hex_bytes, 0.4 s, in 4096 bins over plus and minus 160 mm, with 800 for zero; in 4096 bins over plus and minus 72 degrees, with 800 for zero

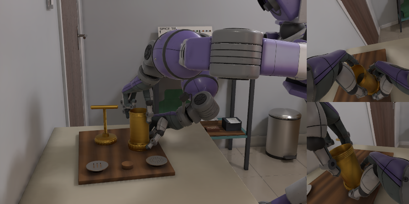R -36 410 1004, -64 63 -44, -56 1 83, 44, tips 15 6 125, 15 86 125, 6 45 63, -10 43 56. L -45 326 999, 0 100 0, 70 0 -71, 66, tips 15 -6 124, 24 -87 125, 6 -87 125, -10 -40 66. Camera 438, 0 27 96, 100 0 0

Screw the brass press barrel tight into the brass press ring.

800800800800800800B348008008008008008008008008008008008007F48007F97FC80F32D4F5800800800800800800800800800800800800
